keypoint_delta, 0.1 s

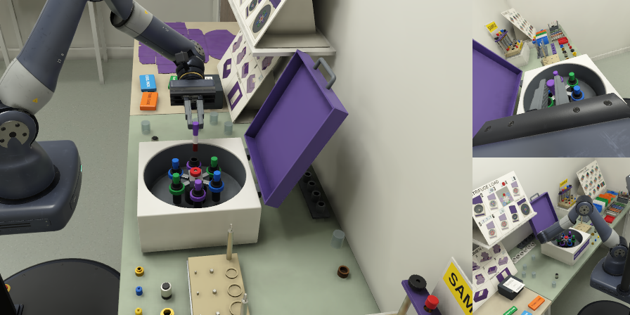R -65 572 870, 15 32 -93, -99 0 -15, 15. Base. Camera 792, 3 61 79, 100 -6 0

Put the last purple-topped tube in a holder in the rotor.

R498507492493502500503502502 B500500500
